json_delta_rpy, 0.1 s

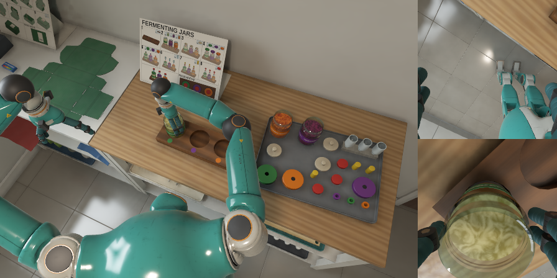R 539 -35 95, 0 0 -100, -93 -36 0, 91, tips 0 -55 146, 12 53 147, -12 53 147. L 397 272 340, 0 0 -100, 0 -100 0, 126, tips 0 75 145, 12 -74 147, -12 -74 147. Base. Camera -73 -181 1088, 46 1 -89, -11 -99 -7

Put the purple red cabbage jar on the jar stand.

{"right": {"position": {"x": -0.6, "y": -1.4, "z": 12.3}, "grip": 0.73, "thumb": {"thumb_x": 0.0, "thumb_y": -2.0, "thumb_z": 0.0}, "index": {"index_x": 0.0, "index_y": 2.3, "index_z": 0.0}, "middle": {"middle_x": 0.0, "middle_y": 2.3, "middle_z": 0.0}}}
